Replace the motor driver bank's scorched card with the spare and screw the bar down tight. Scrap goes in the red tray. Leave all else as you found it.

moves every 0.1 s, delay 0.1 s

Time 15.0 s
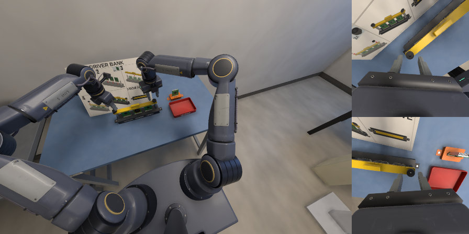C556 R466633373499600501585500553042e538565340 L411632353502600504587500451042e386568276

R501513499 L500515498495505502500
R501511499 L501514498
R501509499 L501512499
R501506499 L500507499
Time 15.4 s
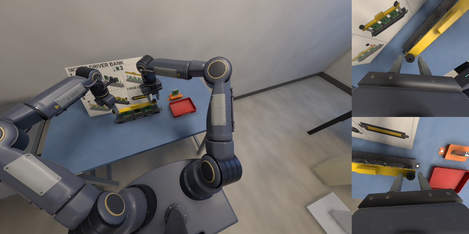C556 R466638373500600500585500553042e537567341 L411638353500600500585500447042e386570279

hold
hold
L501499499
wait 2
R501499499500500500460 L500499499500500500460
R501499499500500500460 L500499499500500500460
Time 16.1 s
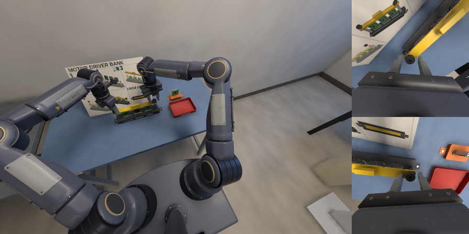C556 R466639373500600500585500553042e537568342 L411639353500600500585500447042e386571279

R500499499500500500460 L501499499500500500460
R500499499500500500463 L501499499500500500463
hold
hold
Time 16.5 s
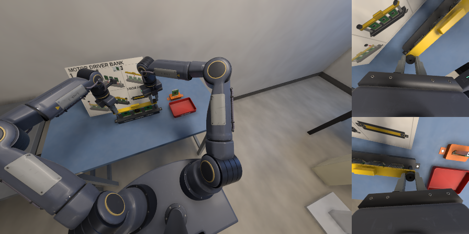C556 R466639373500600500585500553024e537568342 L411639353500600500585500447025e386571279

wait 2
R500499500501488500500 L501499499500490500500
R500499500501468500500 L501499499500472500500
R500499500501452500500 L501499500500457500500
R500499499501446500500 L501499500500452500500
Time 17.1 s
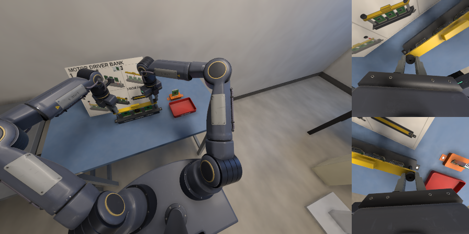C556 R466639373500600500559500581024e538570343 L411639353500600500598500479025e387569279

R500499499500445500500 L501499500500452500500e505494502
R500499499500444500500 L501499500500451500500
R500499499500445501500 L501499500500451500500
R500499499500444501500 L500499499500451500500
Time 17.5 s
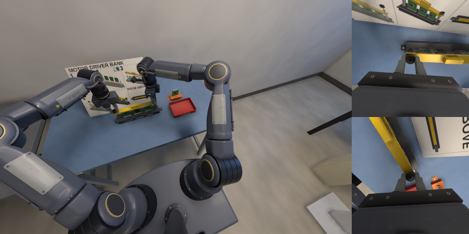C556 R466639373500600500475500597024e539574345 L411639353500600500584500554025e389565279

R500499499500446501500 L500499499500453501500
R500499499500446500500 L500499499500453501500
R500499499500445500500 L500499499500452500500
R500499499500446501500e502514506 L500499499500452500500
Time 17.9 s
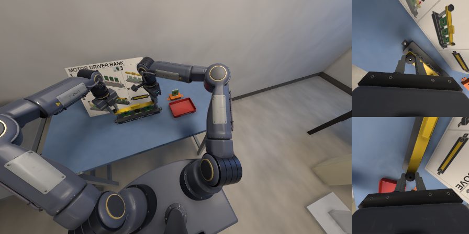C556 R466639373500600500414500552024e540578347 L411639353500600500532500595025e393562278

R500499499500446501500 L500499499500451500500
R500499499500446501500 L500499499500451500500
R500499499500445500500 L500499499499451500500
R500499499500444500500 L500499499499451500500
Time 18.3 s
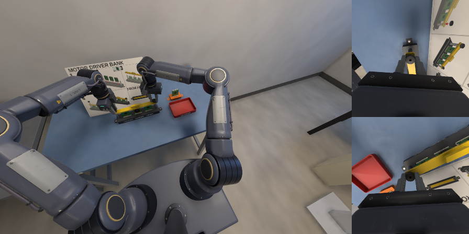C556 R466639373500600500401500486024e541582349 L411639353500600500471500596025e397558278

R500499499500446501500 L500499498499452500500
R500499499500446501500 L500499498499453500500
R500499499500456500500 L500499498499462500500
R501499499500478500500 L500499498499481500500
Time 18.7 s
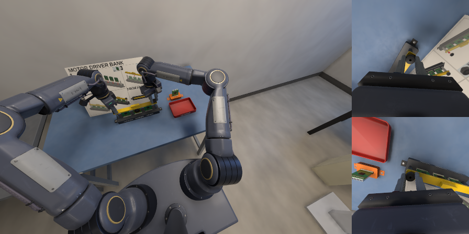C556 R466639373500600500438500422024e541585350 L411639353500600500418500557025e400555279

hold
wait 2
R500499499500500500511 L500499498499500500511
hold
hold
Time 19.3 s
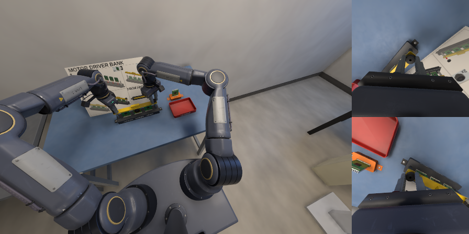C556 R466639373500600500440500420024e541585350 L411639353500600500417500556025e401555279

hold
hold
hold
R501500499500512500500 L501499499500512500500e494505501
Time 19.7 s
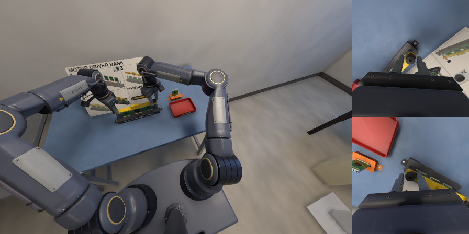C556 R466639373500600500439500420035e541585350 L411638353500600499417500556036e401555279

R501499499500534500500 L501499499500534500500
R501499499500550500500e499497499 L500500499500550500500
R500499499500555500500 L500500499500555500500
R501500499500556500500 L501500499501556500500
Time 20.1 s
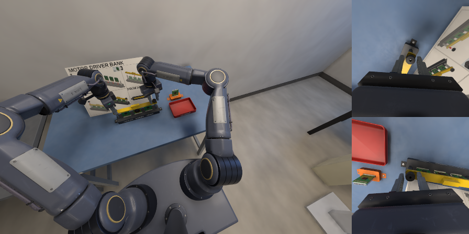C556 R466639373500600500409500459035e541583349 L411639353500600499454500589036e397558279

R500499499500558500500 L501499499500557500500
R500499499500557500500 L500499499500557500500
R500499499500557500500 L500499500500557500500
R501499499500556500500 L500500499500556500500
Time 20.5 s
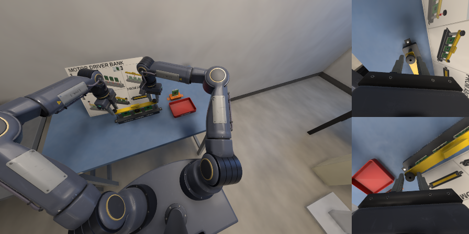C556 R466639373500600500412500547035e540579348 L410639353500600500542501591036e393562279

R501499499500557500500 L501499499500557500500
R501499499501556500500 L501499499500556500500
R500499499501556500500 L501499499500556500500
R500499499500556500500e498494497 L501499499500556499500
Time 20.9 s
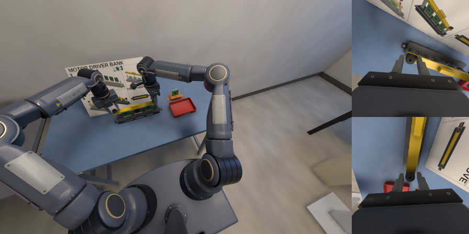C556 R466639373500600500463500593035e539574345 L411639353500600500591501542036e389566279

R501499500500556500500 L501499499500556499500
R501499499500557500500 L500500499500557500500e490515502
R500499499500557500500 L501500499500557500500
R500499499500557500500 L500500499500556500500
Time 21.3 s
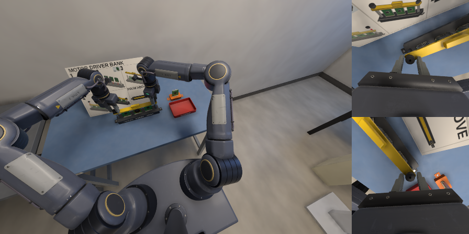C556 R466639373500600500551500586035e538571344 L411639353500600499589500455036e386571279

R501499499500556500500 L500499499500556500500
R501499499500555500500 L501499499500556500500
R501499499500556500500 L501499499500557500500
R501500499500557500500 L501499499500557500500
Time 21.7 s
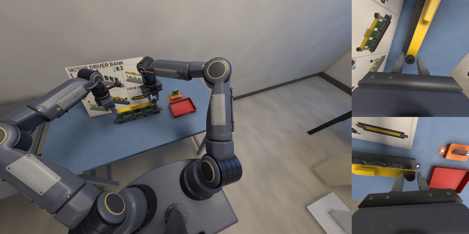C556 R466639373500600500594500533035e537566341 L411639353500600500538500408036e383575280

R501500499500556500500 L500500499500556500500
R500499499500556500500 L501499499500556500500
R500499499500557499500 L501499500500556500500e495515504
R501499500500557499500 L501499499500556500500
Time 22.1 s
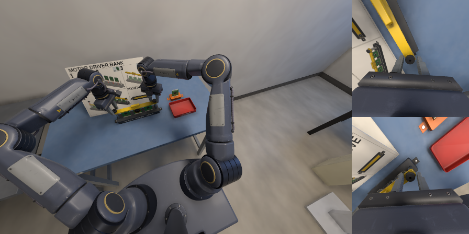C556 R466639373500600500585500447035e534562338 L411638353500600500452500412036e381579280

R501499500500557500500 L500500499500557500500
R501499499500557500500 L500499499500557500500
R500499498500557500500 L501499499500557500500
R501499499500544500500 L501499499500544500500
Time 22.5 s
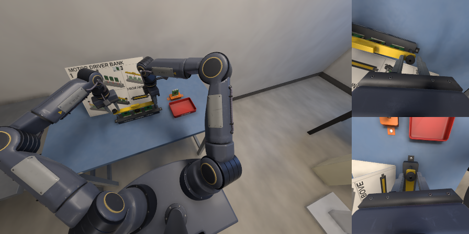C556 R466639373500600500519500402035e531558334 L411638353500600500403500474036e379584281

R501499500500523500500 L501500499500523500500
L501499500500507500500
hold
hold
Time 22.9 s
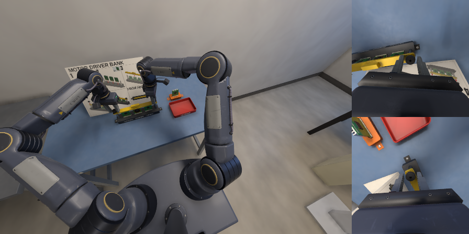C556 R466638373500600500499500400035e530557333 L411638353500600500400500495036e379584281

R501500499500500500486 L500499499500500500486
hold
hold
R501499499 L501500499
hold
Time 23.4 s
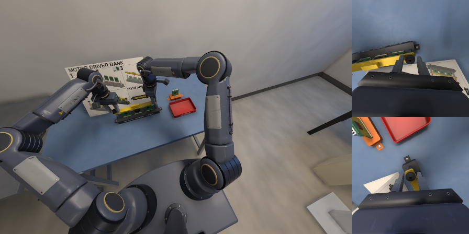C556 R466639373500600500499500400030e530557333 L411638353500600500400500495030e379585281

hold
hold
L501499499500500500496
R501499499501488500500 L501499499500488500500
R501499499501466500500 L501499499500466500500
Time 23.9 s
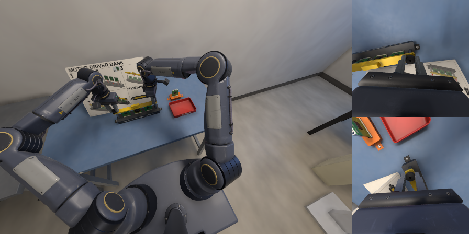C556 R466639373500600500505500400025e531557333 L411638353500600500401500489025e379584281

R501499499500450500500 L501499499500450500500e503494501
R501499499500444500500 L501499499500444500500
R501499499500444500500 L500499499500444500500
R501499500500444500500 L500499499500444500500
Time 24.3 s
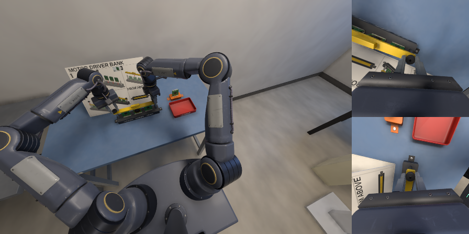C556 R466639373500600500578500437025e533561336 L411638353500600500442500418025e381581280

R500499500500444500500 L500499499500444500500
R501499500500443500500 L500499499500443500500
R500499500500444501500 L500499499500443500500e504493501
R500499500500445501500 L501499499499444500500
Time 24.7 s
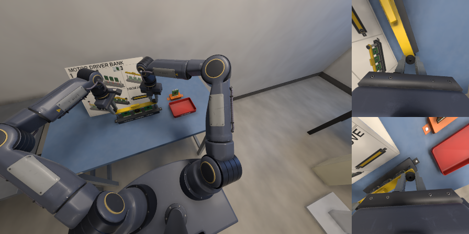C556 R466639373500600500600500503025e536565340 L411639353500600500509500400025e382576280

R500499500500444501500 L500499499499444500500
R500499500500442501500 L501499499500443500500
R500499500500443501500e505515509 L501499498500444500500
R500499500500444501500 L501499498500444500500
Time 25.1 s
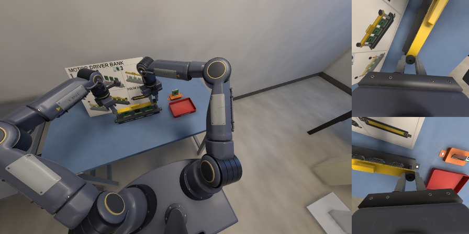C556 R466639373501600500567500574025e538569343 L411639353500600500578500437025e385572279

R500499500500444501500 L501499498500443500500
R500499499500444501500 L501499498500444500500
R500499499500444501500 L501499498499445500500
R500499499500444501500 L501499498499444500500
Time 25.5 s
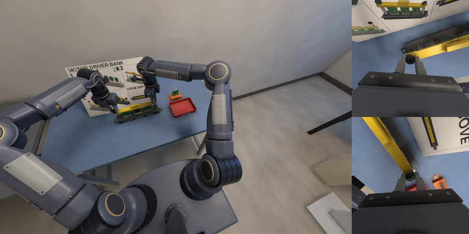C556 R466639373500600500483500599025e540574345 L411638353500600500597500522025e388567278

R500499499500443501500 L501499498500443500500
R500499499500443500500 L501499498500443500500
R500499499500444500500 L501499498500444500500e507494502
R500499499500444500500 L501499498499444500500
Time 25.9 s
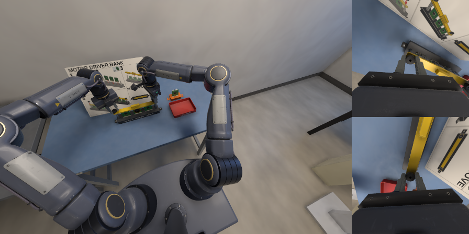C556 R466638373500600500417500556025e540578347 L411638353500600500550500586025e392563278

R500499499500443500500 L501499499500443500500
R500499499500444500500 L501499499500445500500
R500499499500443500500 L501499499500443500500
R500498499500443500500 L501499499500443500500
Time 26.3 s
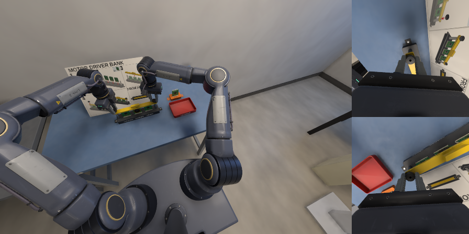C556 R466638373500600500401500489025e541581349 L411638353500600500483500599025e395559278

R500498499500443500500e500513505 L501499499500443500500
R500498499500443500500 L501499499500443500500
R500498499500456500500 L501499499500456500500
R501499499500477500500 L501499499500477500500
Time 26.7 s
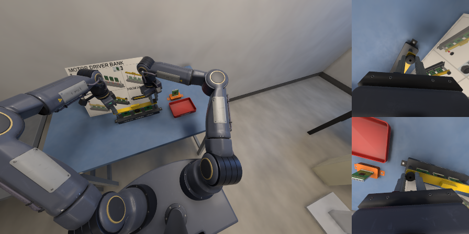C556 R466639373500600500434500424025e541586350 L411638353500600500420500561025e400556278

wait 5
L502499499
hold
hold
R501499499500500500510 L502499499500500500510
hold
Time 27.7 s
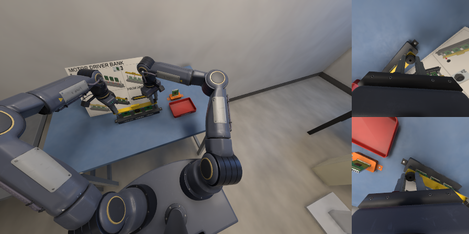C556 R466639373500600501439501421025e541586350 L411638353500600500417500556025e400555279

hold
hold
L500499499
hold
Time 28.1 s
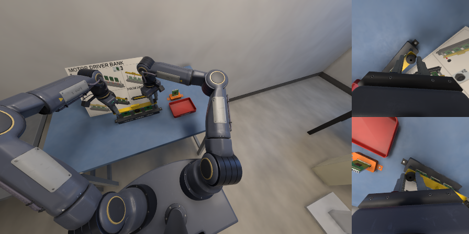C556 R466638373500600501439501421035e541586350 L411638353500600500417500556035e400555279

R500499499500512500500 L500499499500512500500
R500499499500533500500 L500499499500533500500
R500499499500549500500 L500499499500549500500
R500499499500555500500 L500499499500556500500
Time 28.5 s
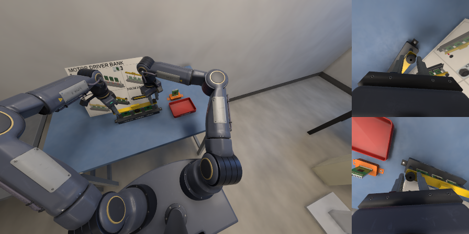C556 R466638373500600500413501450035e541584350 L411638353500600500445500583035e398557278

R500499499500557501500 L501500499500557500500
R500499499500557500500 L500500499500557500500
R501499499500556500500e498495498 L500499499500556500500e488513501
R501499499500557500500 L500499499500557500500
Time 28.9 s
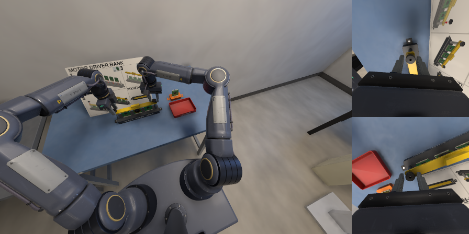C556 R466638373500600500402500518035e540580348 L411638353500600500512500599035e394561278

R501500499500557500500 L501500499500557500500
R500499499500556500500 L501499499500556500500
R500499499500557500500 L501499499500557500500
R501499499500556500500 L500500499500556500500
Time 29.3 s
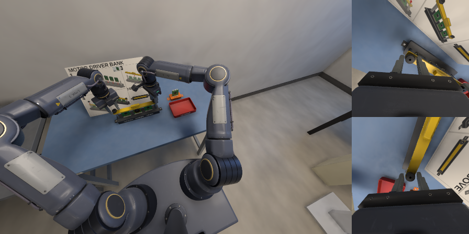C556 R466638373500600500454500589035e540576346 L411638353500600499586500551035e390565279

R501499499500556500500 L500500499500556500500
R500499499501556500500 L500499499500556500500
R500499499501556500500 L501499499500556500500
R501500499500556500500 L501499499500556500500
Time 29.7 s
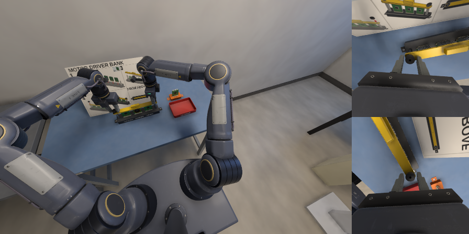C556 R466638373500600500523500597035e539571344 L411638353500600500599500483035e387569279

R501499499500556500500 L501500499500556499500e491515502
R500499499500557500500 L501500499500557499500
R500499499500557500500 L500499499500557500500
R501499499500557500500 L501499499500557500500
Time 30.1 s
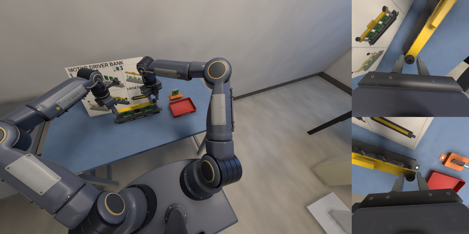C556 R466638373500600500590500543035e537567341 L411638353500600500548500412035e384574280

R501499499500557500500e496493496 L501499499500557500500
R500499499500556500500 L500500499500555500500
R501500500500557500500 L500499500500557500500
R501499499500557500500 L500499500500557500500e495515503
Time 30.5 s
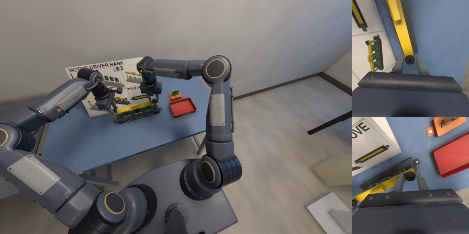C556 R466639373500600500593500463035e535564339 L411638353500600500469500405035e382578280

R501499499500556500500 L501499499500556500500
R500499499500556500500 L501500499500556500500
R501499499500557499500 L501499499500558500500
R501499499500557500500 L501499499500557500500
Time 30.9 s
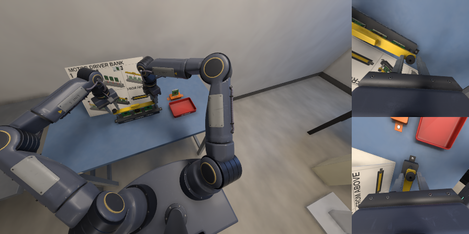C556 R466638373500600500539500408035e532559335 L411638353500600500410500456035e380583281

R501499500500545500500 L500499499500545500500
R501499499500523500500 L501500499500523500500
R500499499500506500500
hold
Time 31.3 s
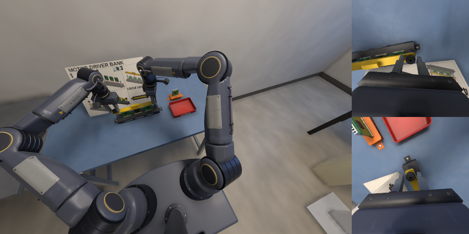C556 R466638373500600500499500400035e531557333 L411638353500600500400500495035e379584281

R500500499500500500500 L501499499500500500500
hold
hold
R501499499500500500486 L500499499500500500486
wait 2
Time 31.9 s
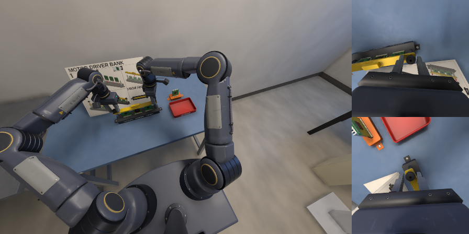C556 R466638373500600500499500400035e531558334 L411638353500600500400500495035e379584281

hold
hold
hold
hold
